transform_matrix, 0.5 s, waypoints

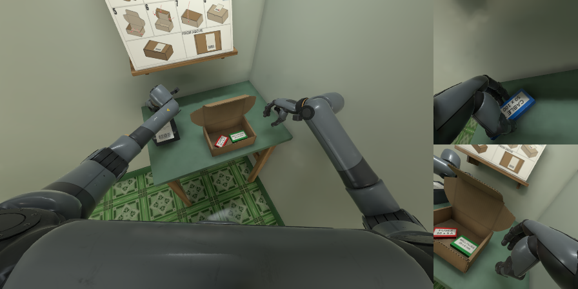R 573 -219 939, 3 25 -97, 89 43 14, 36, tips 17 20 124, 26 73 125, 6 73 124, -13 40 67. L 705 329 829, 10 0 -100, -54 -84 -5, 41, tips 16 -17 124, 26 -76 125, 6 -72 124, -13 -42 57. Base. Head 2 58. Camera 120 2 1446, 53 2 -85, 3 -100 0
right matrix: -0.451 0.892 0.028 0.573 0.867 0.431 0.251 -0.219 0.211 0.138 -0.968 0.939; gripper: 0.036; thumb: 0.017 0.020 0.124; index: 0.026 0.073 0.125; middle: 0.006 0.073 0.124; ring: -0.013 0.040 0.067
left matrix: 0.834 -0.543 0.096 0.705 -0.545 -0.838 -0.001 0.329 0.081 -0.052 -0.995 0.829; gripper: 0.041; thumb: 0.016 -0.017 0.124; index: 0.026 -0.076 0.125; middle: 0.006 -0.072 0.124; ring: -0.013 -0.042 0.057
base: 0.000 0.000 0.000
head: 0.032 1.016

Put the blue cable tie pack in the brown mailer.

right matrix: -0.451 0.892 0.030 0.573 0.867 0.431 0.250 -0.219 0.211 0.139 -0.968 0.939; gripper: 0.037
left matrix: 0.768 -0.632 0.102 0.683 -0.635 -0.772 -0.006 0.306 0.082 -0.060 -0.995 0.917; gripper: 0.026; thumb: 0.018 -0.036 0.120; index: 0.025 -0.066 0.123; middle: 0.006 -0.063 0.122; ring: -0.013 -0.041 0.057
head: 0.030 1.015
